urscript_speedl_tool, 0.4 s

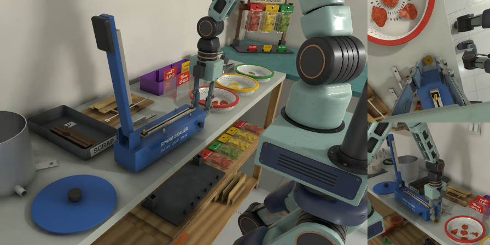R 94 472 952, 0 100 0, 80 0 -61, 34. Base. Camera 1307, 3 49 87, 100 -7 0

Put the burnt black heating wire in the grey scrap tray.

speedl(in_tool([-0.091, -0.002, -0.173, 0.00, -0.13, 0.00]), a=5)
rq_move(233)
set_base([0.000, 0.000, 0.000])
